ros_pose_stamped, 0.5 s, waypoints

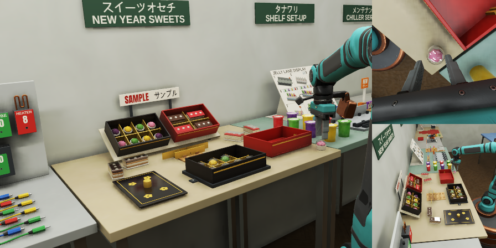R 488 -130 901, 0 1 -100, 99 -15 0, 42. Camera -618 602 1246, 96 -18 -22, -20 -98 -7
pose: {position: {x: 0.4884, y: -0.1302, z: 0.9005}, orientation: {x: -0.758, y: -0.653, z: -0.002, w: 0.004}}
gripper: {position: 0.0418}

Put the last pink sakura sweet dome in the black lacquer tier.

pose: {position: {x: 0.4895, y: -0.1302, z: 0.8961}, orientation: {x: -0.775, y: -0.632, z: 0.000, w: 0.002}}
gripper: {position: 0.0558}
